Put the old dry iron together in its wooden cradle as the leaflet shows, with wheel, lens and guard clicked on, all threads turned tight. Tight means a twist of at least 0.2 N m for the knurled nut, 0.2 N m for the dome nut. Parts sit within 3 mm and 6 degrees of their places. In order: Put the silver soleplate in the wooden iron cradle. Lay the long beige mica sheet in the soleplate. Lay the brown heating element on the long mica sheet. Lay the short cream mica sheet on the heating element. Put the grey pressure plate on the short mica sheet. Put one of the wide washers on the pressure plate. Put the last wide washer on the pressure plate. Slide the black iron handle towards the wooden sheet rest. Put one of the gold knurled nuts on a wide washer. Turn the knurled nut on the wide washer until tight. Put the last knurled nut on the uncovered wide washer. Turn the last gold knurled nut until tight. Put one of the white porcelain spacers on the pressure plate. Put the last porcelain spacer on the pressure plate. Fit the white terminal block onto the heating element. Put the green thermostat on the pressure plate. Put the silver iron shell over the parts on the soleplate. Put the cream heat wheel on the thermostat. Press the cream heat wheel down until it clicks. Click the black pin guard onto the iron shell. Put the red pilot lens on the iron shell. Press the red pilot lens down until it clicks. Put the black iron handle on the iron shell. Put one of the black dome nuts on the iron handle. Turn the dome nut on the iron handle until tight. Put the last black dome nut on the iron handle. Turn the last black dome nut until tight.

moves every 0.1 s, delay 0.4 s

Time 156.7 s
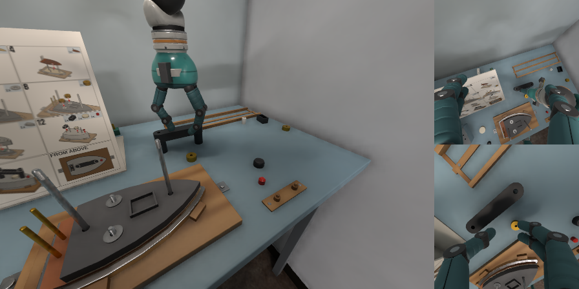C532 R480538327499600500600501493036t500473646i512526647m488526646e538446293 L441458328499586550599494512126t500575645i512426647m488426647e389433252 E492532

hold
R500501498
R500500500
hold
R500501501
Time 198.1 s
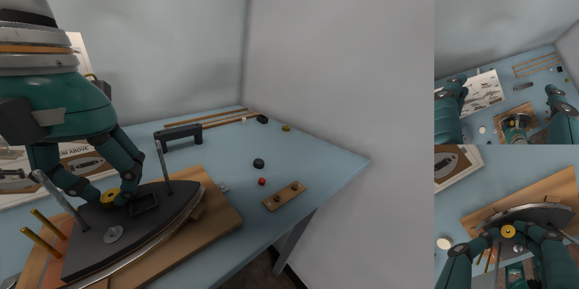C532 R463541284500600500594500534023t500480645i512520647m488520647e525441287 L441458328499586550599494512126t500575645i512426647m488426647e389433251 E492532

R500501500500500500500
Rt500504500i500495500m500496500
Rt500505500m500495500
Rt500505500i500495500m500495500
R500500500500504500500t500505500i500494500m500498500
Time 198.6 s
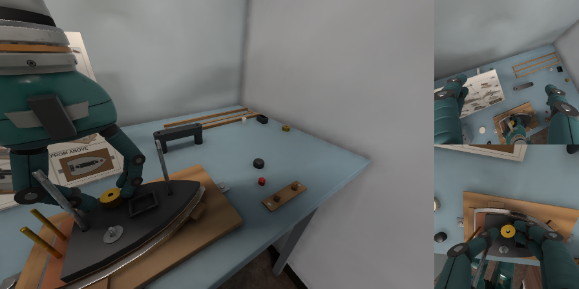C532 R463541284500600500575500567025t500478646i512520647m488520647e526444288 L441458328499586550599494512126t500575645i512426647m488426647e389433251 E492532

R500500500500511500500t500501499i500499499
R500500500500528500500t500505498i500496498m500495498e495490494
R500500500500545500500t500508496i500494497m500493497
R500499501500553500500t500508497m500494498
R500499501500555500500
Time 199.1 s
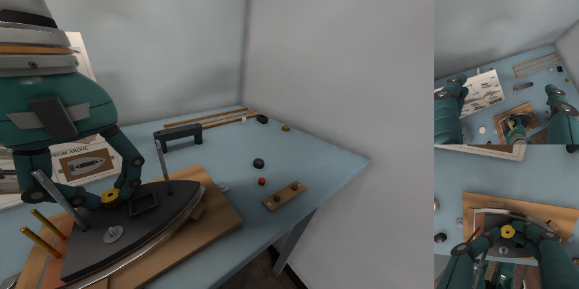C532 R463541284500600500578500563016t500483646i512516647m488517647e526443288 L441458328499586550599494512126t500575645i512426647m488426647e389433251 E492532

R500499501500555500500
R500499501500555500500
R500499501500555500500e488485485
R501499501500551500500
R500499501500532500500
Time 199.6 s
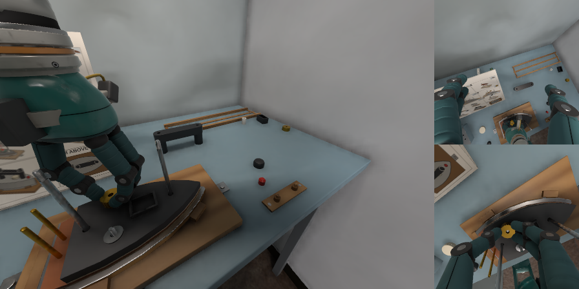C532 R463541284500600500598500481015t500484645i512515646m488516646e522437283 L441458328499586550599494512126t500575645i512426647m488426647e389433251 E492532

hold
hold
hold
R500499500500496499500t500505499i500496499m500496499
R500499500500489499500t500502500i500498500m500498500
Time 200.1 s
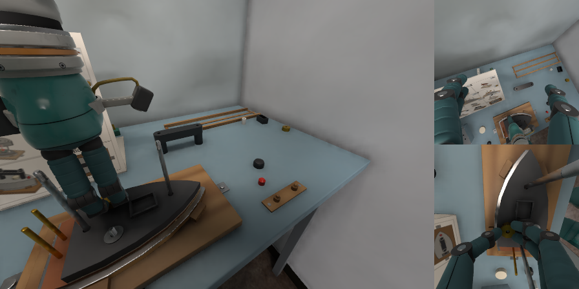C532 R463541284500600500554500416014t500484645i512515646m488516646e517432278 L441459328499586550599494512126t500575645i512426647m488426647e389433251 E492532

R500499500500472500500t500499500i500501500m500501500
R500500499500455500500t500498500i500502500m500502500
R500500499500447500500t500496499i500503499m500503499
R500500499500445500500m500503499
R500501499500445500500
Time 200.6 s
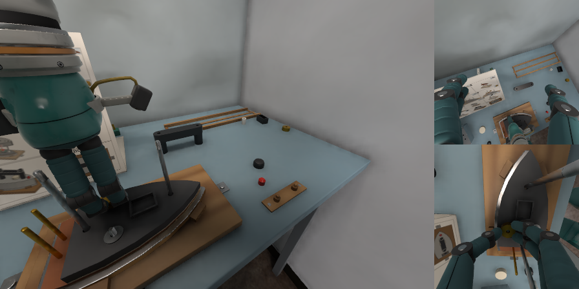C532 R463541284500600500565500424016t500484646i512516647m488517647e519433279 L441458328499586550599494512126t500575645i512426647m488426647e389433251 E492532

R500501499500445500500i500502500m500502500e508510509
R500500499500445500500t500499500
R500500499500449500500t500499501
R500499499500468501500t500499501
hold
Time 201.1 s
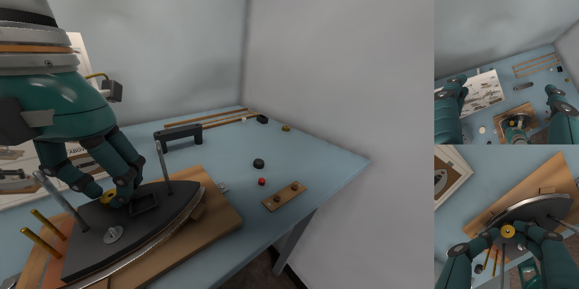C532 R463541284500600500599500513023t500480645i512519646m488520646e524440286 L441459328499586550599494512126t500575645i512426647m488426647e389433251 E492532

R500500500500498500500
hold
hold
R500500500500501500500t500504500i500496500m500497500
Rt500505500m500496500
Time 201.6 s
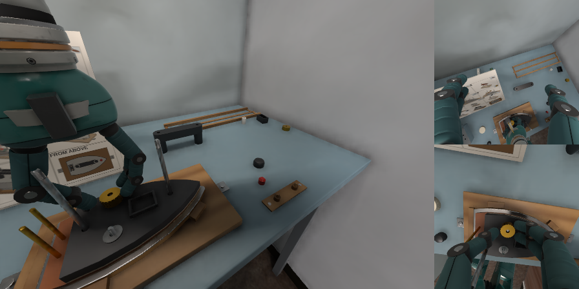C532 R463540284499600500574500567025t500478646i512520646m488521646e526443288 L441458328499586550599494512126t500575645i512426647m488426647e389433252 E492532

R500500500500504500500t500505500i500496500
R500501500500511500500t500505500i500496500m500496500
R500500500500529500500t500501500i500501500m500496500
R500500501500545500500i500501500m500499500e492489492
R500500501500553500500t500505498i500497499m500498499
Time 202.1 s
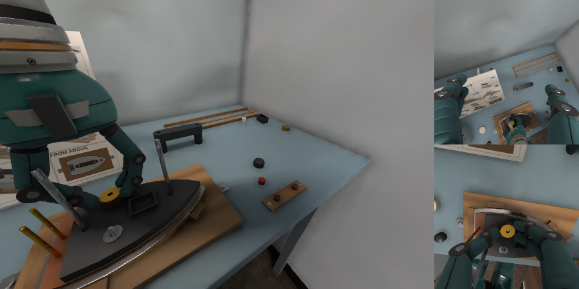C532 R463540284500600500575500566019t500482646i512518646m488518646e526443288 L441458328499586550599494512126t500575645i512426647m488426647e389433252 E492532

R500500501500555500500t500510496i500493498m500496498
R500500501499555500500t500508497i500494498m500497498
R500500501499555500500t500508497i500494498m500496499e489488488
R501500501500555500500i500494498
R501500501500551500500t500508497i500493498
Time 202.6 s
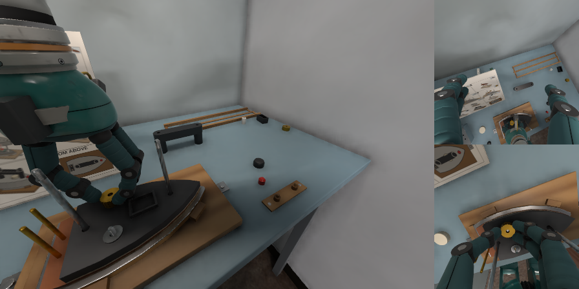C532 R463541284500600500600500501016t500483646i512517647m488516646e523438284 L441458328499586550599494512126t500575645i512426647m488426647e389433252 E492532

R501500501500532499500t500509497m500495498
Rt500508497i500494498
R500500500500502500500
Rm500496499
hold
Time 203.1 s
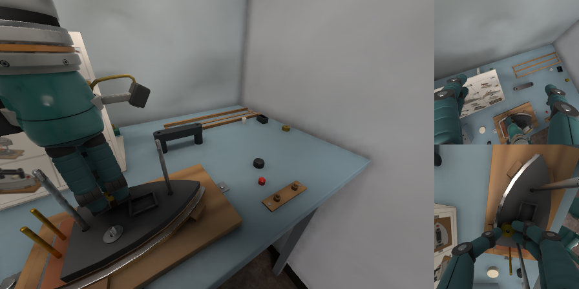C532 R463541284500600500557500418015t500484645i512517646m488516646e518432278 L441458328499586550599494512126t500575645i512426647m488426647e389433252 E492532

R500500500500499500500t500505498i500495498m500497499
R500500500500496500500t500502500i500498500m500499500
R500500500500489500500t500499500i500501500m500501500
R500500500500471500500t500498500i500502500m500502500
R500500499500454500500t500497500i500503500m500504500
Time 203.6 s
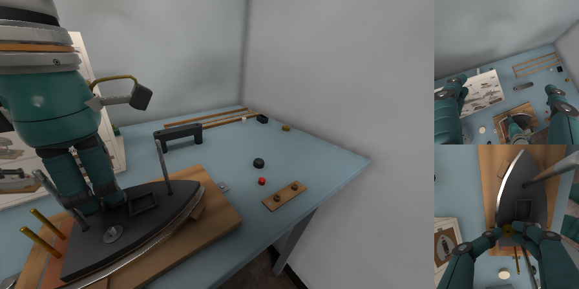C532 R463541284500600500554500416015t500484645i512517646m488516646e517432278 L441458328499586550599494512126t500575645i512426647m488426647e389433251 E492532

R500501499500447500500t500497500i500503500
R500501499500446500500i500502500
R500500499500445500500m500500499e508511509
R500500499500445500500t500498500m500499500
R500500499500445500500m500500501
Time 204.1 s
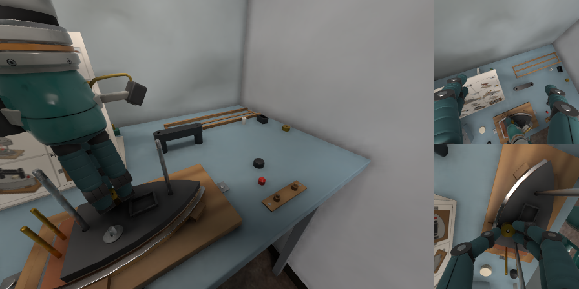C532 R463541284500600500588500453020t500481646i512519647m488519646e521436283 L441458328499586550599494512126t500575645i512426647m488426647e389433251 E492532

R500500499500449500500m500501501
R500500500500469501500
R500500500500489501500
hold
hold
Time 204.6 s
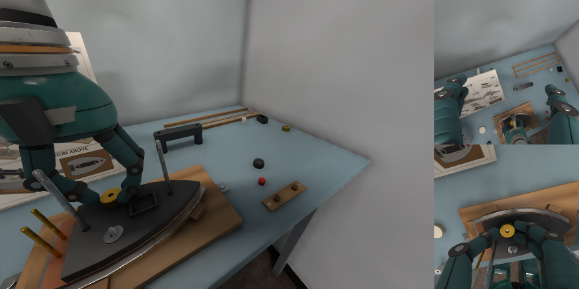C532 R463541284500600500585500552024t500479646i512520647m488520647e526443288 L441458328499586550599494512126t500575645i512426647m488426647e389433251 E492532

Rt500505500i500496500m500495500
R500500500500501499500t500506500i500495500
R500500500500504499500t500506500i500495500m500495500
R499500500500511500500t500506500i500495500m500494500
R499500500500528500500t500502499i500499499m500498499e495492495
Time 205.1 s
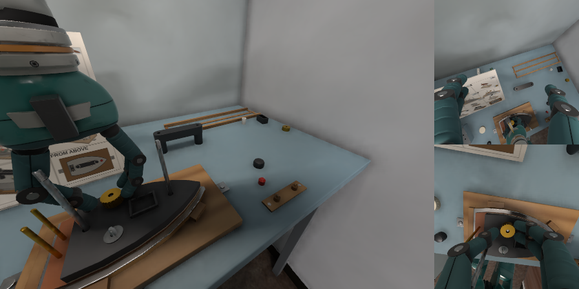C532 R463541284499600500574500567023t500479646i512520647m488520647e527444288 L441458328499586550599494512126t500575645i512426647m488426647e389433251 E492532

R500501501500545500500t500506497i500496498m500495498
R500501501500553500500t500510495i500493497m500493496
R500500501500555500500t500512495i500492497m500491497
R500500501500555500500e490487489
R500500501500555500500
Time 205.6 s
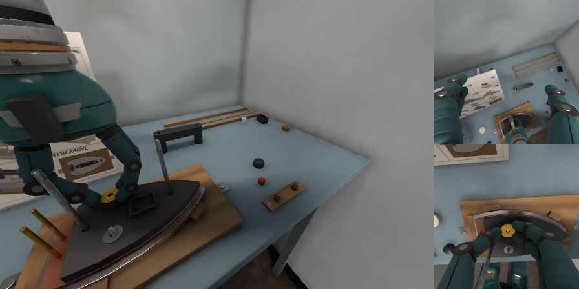C532 R463541284500600500595500532015t500483646i512516646m488516647e524441286 L441458328499586550599494512126t500575645i512426647m488426647e389433252 E492532

R501500501500555500500t500510496
R501500501500552500500
R500500501500532500500
R500499501500511500500
hold
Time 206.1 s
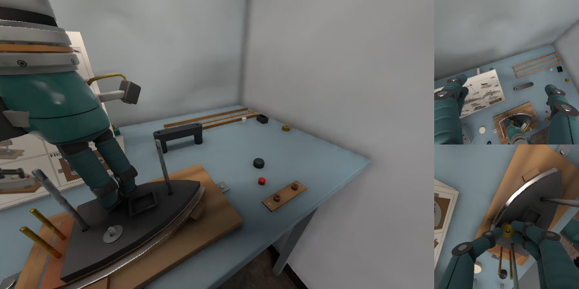C532 R463541284500600500575500434013t500485645i512515646m488515647e520434281 L441458328499586550599494512126t500575645i512426647m488426647e389433252 E492532

hold
R500500500500496500500t500507497i500495498m500493497
R500500500500489500500t500502499i500498499m500498499
R500500500500471500500t500499500i500501500m500501500e505505506
R500500499500454500500t500497500i500503500m500502500
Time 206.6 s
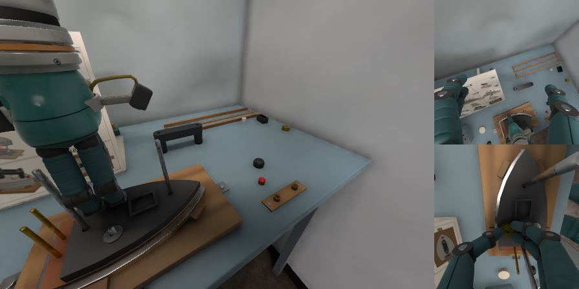C532 R463541284500600500554500416013t500485645i512515646m488515647e518432279 L441458328499586550599494512126t500575645i512426647m488426647e389433252 E492532

R500501499500447500500t500496500i500504500m500503500
R500501499500446500500t500496500i500504500m500504500
R500501499500445500500t500497500i500502500
R500500498500444500500t500498500m500503500e507511508
R500500499500445500500m500501500
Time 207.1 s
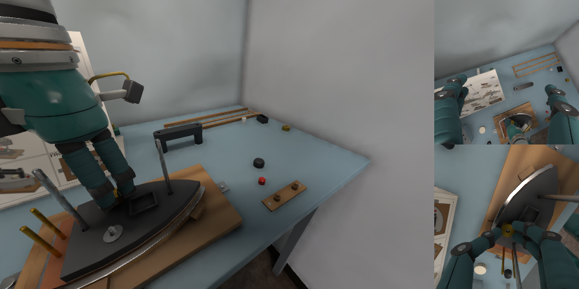C532 R463540284500600500593500463018t500482645i512518646m488517647e522436283 L441458328499586550599494512126t500575645i512426647m488426647e389433252 E492532

R500500499500450500500
R500501499500469500500i500501501
R500500500500489500500t500499501
hold
Rt500499500
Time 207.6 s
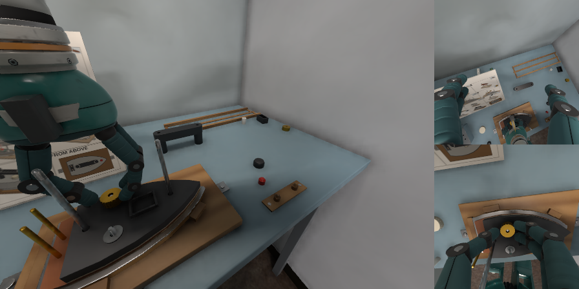C532 R463541284500600500581500559024t500479645i512520646m488521647e526443288 L441458328499586550599494512126t500575645i512426647m488426647e389433252 E492532

Rt500504500i500495500m500495500
Rt500506500i500494500
Ri500494500m500495500
R499500500500504500500t500505500i500494500m500494500
R499500500500511500500t500500499i500499500m500494500
R500500500500528500500t500504499i500496499m500498499
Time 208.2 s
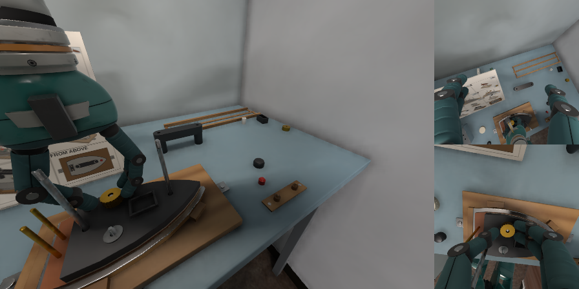C532 R463541284500600500575500567019t500481646i512518647m488518647e526444288 L441458328499586550599494512126t500575645i512426647m488426647e389433252 E492532

R500500500500545500500t500508497i500493497m500495497e494489493
R499500500500553500500t500512496i500491497m500493497
R499500501500555500500t500509497i500493497m500494498
R500500501500555500500e491486489
R500500501500555500500t500508497i500492497m500494498
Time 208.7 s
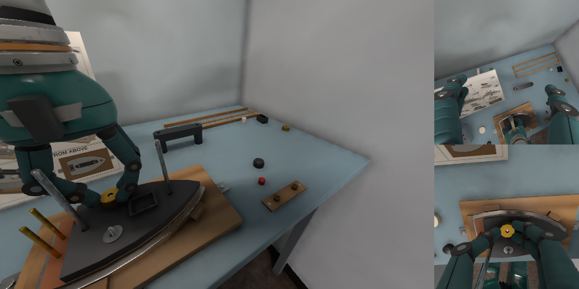C532 R463541284500600500595500532016t500483646i512516647m488515647e525441287 L441458328499586550599494512126t500575645i512426647m488426647e389433251 E492532

R500500501500555500500
R500500501500551500500
R500500501500531500500
R500499501500511500500
R500500501500502500500t500509496
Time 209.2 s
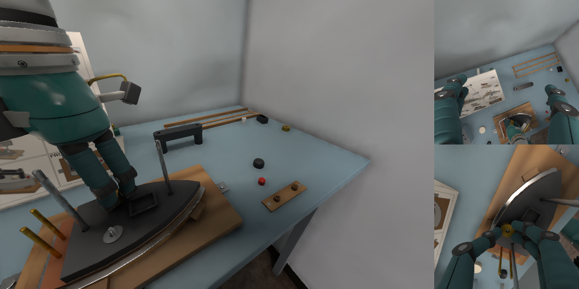C532 R463541284500600500575500434014t500484646i512516647m488515647e520434281 L441458328499586550599494512126t500575645i512426647m488426647e389433251 E492532

Rm500493497
R500500500500499500500t500507498i500494498m500495498
R500500500500496500500t500502499i500498499m500498499
R500500500500489500500t500499500i500501500m500501500
R500500500500472500500t500498500i500502500m500502500
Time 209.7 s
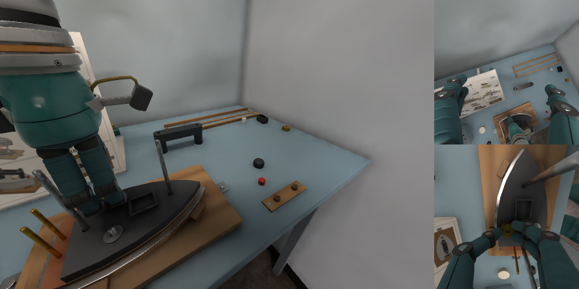C532 R463541284500600500554500416014t500485645i512516647m488515647e518433279 L441458328499586550599494512126t500575645i512426647m488426647e389433251 E492532

R500500500500454500500t500496500i500503500m500504500
R500500499500446500500t500495500i500504500m500505500e509510510
R500500499500446500500i500503500m500505500
R500500499500446500500m500502500
R500501499500445500500
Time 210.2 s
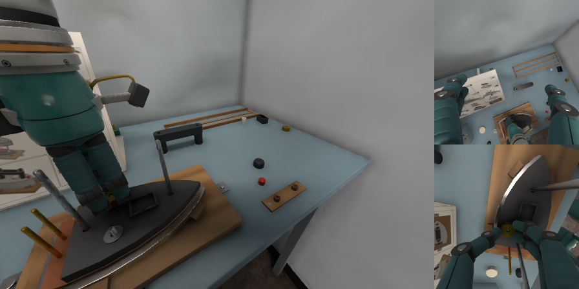C532 R463541284500600500583500444019t500482646i512518647m488517647e521436282 L441458328499586550599494512126t500575645i512426647m488426647e389433251 E492532

R500500499500445500500i500500499
R500500499500449501500
R500500499500468501500
hold
R500500500500498500500
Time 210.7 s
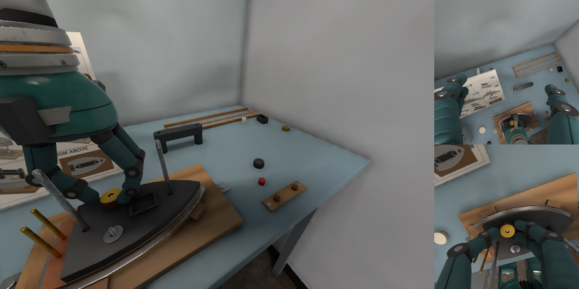C532 R463541284500600500590500543026t500478646i512521647m488521647e526443287 L441458328499586550599494512126t500575645i512426647m488426647e389433251 E492532

hold
hold
Rt500504500i500496500m500496500
R499500500501501500500t500505500m500495500
R499500500501504500500t500505500i500496500m500495500e496496497
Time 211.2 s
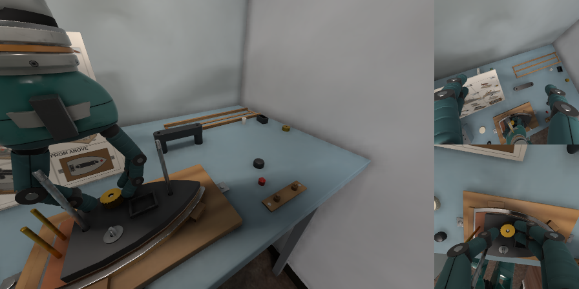C532 R463541284500600500574500567026t500478646i512521646m488521647e527445289 L441458328499586550599494512126t500575645i512426647m488426647e389433251 E492532

R500500500500511500500t500505500i500496500m500495500e496495497
R500500500500528500500t500505500i500496500m500499500
R500500501500546500500t500500499i500496501
R500500501500554500500t500504499i500499500m500497499
R500501501499554500500t500508497i500496498m500493498e491488491
R500500501499555500500t500509497m500492498
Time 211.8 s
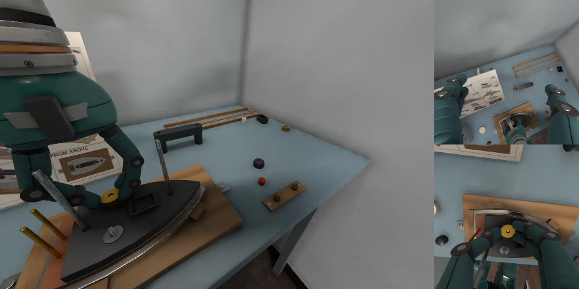C532 R463541284500600500583500556016t500483646i512516646m488517647e526442287 L441458328499586550599494512126t500575645i512426647m488426647e389433252 E492532

R500500501500555500500i500495498
R500500501500555500500
R501500501500551500500
R500500501500532500500
R500500500500511500500
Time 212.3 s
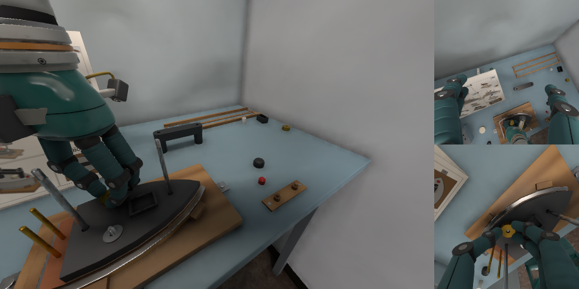C532 R463540284500600500592500460014t500485645i512516646m488516647e521435282 L441458328499586550599494512126t500575645i512426647m488426647e389433252 E492532

Rt500504498i500497499m500495498
R500500500500500500500
Rt500503499i500498499m500496499
R499500500500496499500t500501500i500499500m500499500
R499500500500490500500t500499500i500501500m500501500
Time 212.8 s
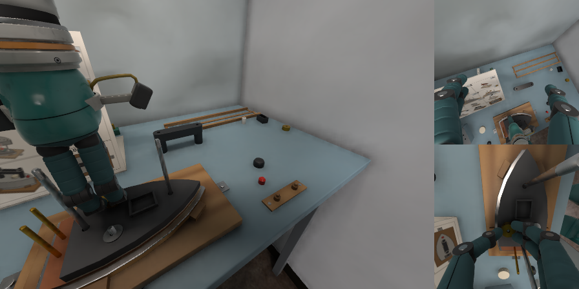C532 R463540284500600500554500416013t500485645i512515646m488516647e518432279 L441458328499586550599494512126t500575645i512426647m488426647e389433252 E492532

R500501500500478500500t500498500i500502500m500502500
R500501500500466500500t500497500i500503500m500503500
R500501500500461500500t500496500i500504500m500505500
R500500500500461500500
R500500499500461500500t500497500i500501500
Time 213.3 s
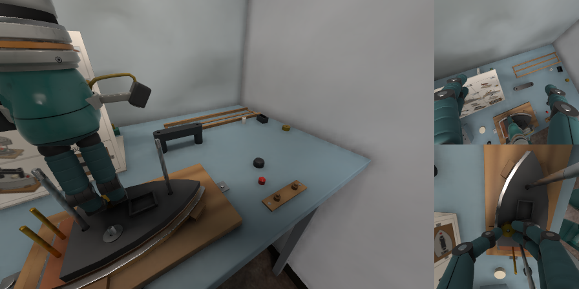C532 R463540284500600500568500426016t500483645i512517647m488517647e519434281 L441458328499586550599494512126t500575645i512426647m488426647e389433252 E492532

R500500499500463500500e504506504
R500500499500477500500m500500499
R499500500500492500500i500501500m500499499
hold
R500500500
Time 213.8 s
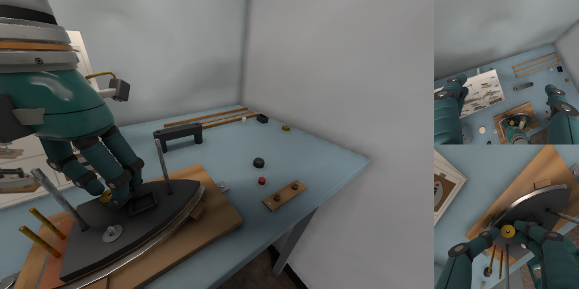C532 R463541284500600500599500490025t500479646i512520647m488522647e523439285 L441458328499586550599494512126t500575645i512426647m488426647e389433251 E492532

Rt500504500i500495500m500496500
Rt500505500
Rt500505500i500495500m500496500
R500500500500504500500t500505500i500495500m500496500
R500500500500510500500t500503500i500495500m500495500
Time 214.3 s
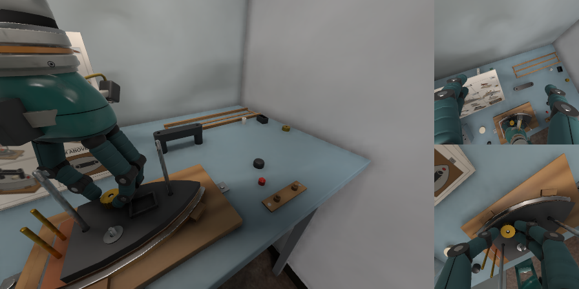C532 R463541284500600500600500497024t500479646i512520647m488520646e523439285 L441458328499586550599494512126t500575645i512426647m488426647e389433251 E492532

R500500500500526500500t500501500i500499500m500499500
R500500501500542500500t500505498i500496498m500497499
R500500501500549500500t500508496i500494497m500495498
R500500501500547500500
R500500500500529500500t500508497i500494498m500494498
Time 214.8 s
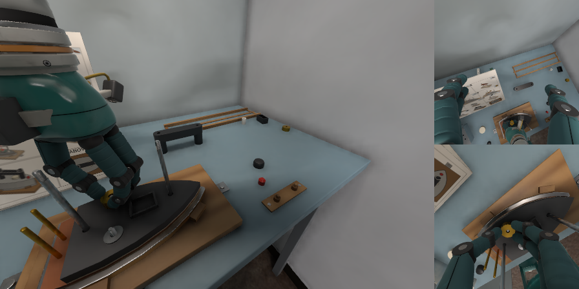C532 R463541284500600500597500477015t500483646i512515647m488516647e522438284 L441458328499586550599494512126t500575645i512426647m488426647e389433251 E492532

R500500500500510500500t500505499i500496499m500495499
Rm500495498
Ri500496499
Rt500503499i500497499m500496499
R500501500500496500500t500501500i500499500m500499500
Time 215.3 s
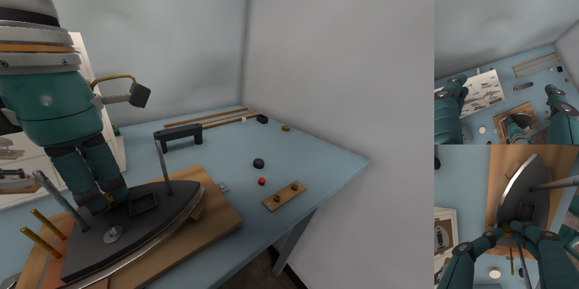C532 R463541284500600500565500424012t500486645i512514646m488516647e519434280 L441458328499586550599494512126t500575645i512426647m488426647e389433251 E492532

R500501500500490500500t500499500i500501500m500501500
R500501499500477500500t500498500i500502500m500503500
R499501499500465500500t500496500i500503500m500504500
R500501499500459500500t500496500i500504500m500505501
R500500500500459500500t500496499i500504499m500503500e506507507
R500500500500458500500t500498500
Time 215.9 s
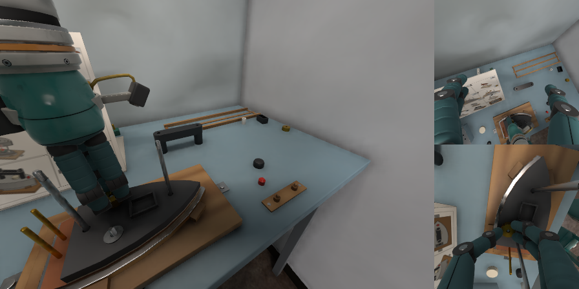C532 R463541284500600500577500437015t500484645i512516647m488517647e521435282 L441458328499586550599494512126t500575645i512426647m488426647e389433251 E492532

R500500499500461500500t500498500i500502500
R500502500500476500500
R500504500
R500503500
Rt500499500
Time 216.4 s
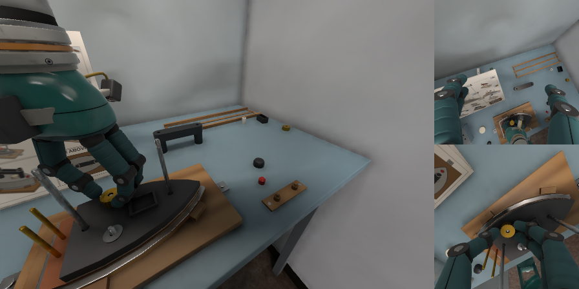C532 R463540284500600500600500508024t500480645i512520646m488521647e524440286 L441458328499586550599494512126t500575645i512426647m488426647e389433252 E492532

R500501500
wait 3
Rt500504500i500495500m500495500
hold
Rt500504500i500495500
Rt500504500i500495500m500495500
Rt500504500i500495500m500501500
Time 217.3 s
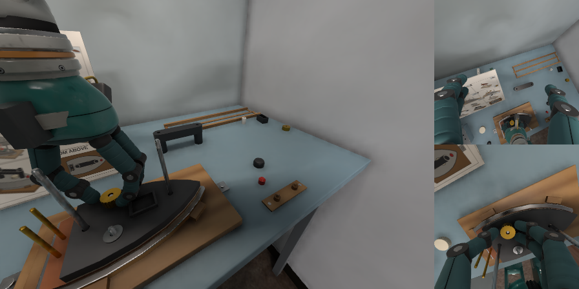C532 R463542284500600500599500515026t500478645i512521647m488521646e524441286 L441458328499586550599494512126t500575645i512426647m488426647e389433252 E492532

Rt500501500i500499500m500499500
R500500500501503500500t500513495i500490496m500489496
R500500500501508500500t500523488i500482491m500480491
R500500500500513500500t500525487i500480491m500480491
R500500500500516500500i500480491m500480491
R500499500500517500500t500527485i500478490m500478490
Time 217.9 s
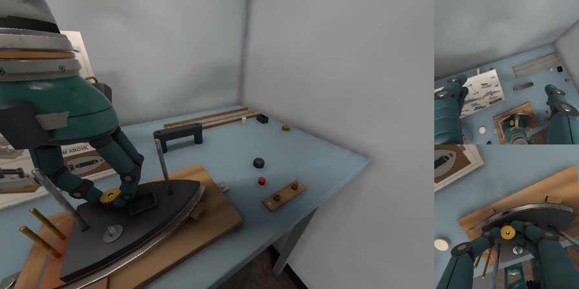C532 R463542284500600500599500514017t500483646i512516647m488517647e524441286 L441458328499586550599494512126t500575645i512426647m488426647e389433252 E492532

R500499500500517500500t500529484i500477490m500477490
R500499500500518500500t500531481i500475488m500475488
R500499500500517500500t500533480i500474487m500473487
R500499500500510501500
hold
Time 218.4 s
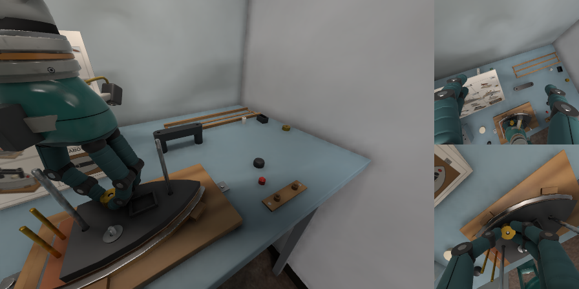C532 R463542284500600500599500487012t500485645i512514646m488515646e522439285 L441458328499586550599494512126t500575645i512426647m488426647e389433252 E492532

hold
hold
hold
hold
R500498500
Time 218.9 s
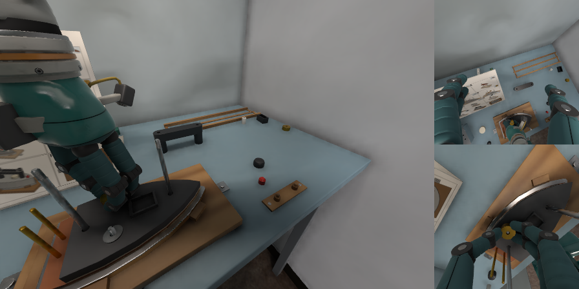C532 R463542284500600500595500469012t500485644i512513646m488514646e522438284 L441458328499586550599494512126t500575645i512426647m488426647e389433252 E492532

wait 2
R500498500500501500500t500518492i500486495m500486495
R500498500500500500500t500499500i500499500m500499500
R500498499500496500500t500499500i500501500m500501500
R500499499500490500500t500498500i500502500m500502500
R500499499500473500500t500498499i500503499m500503499
R500499499500460500500t500498499e506507506
R500500500500471500500i500502499m500502499
R500501500500489500500t500499500i500501500
Rm500501500
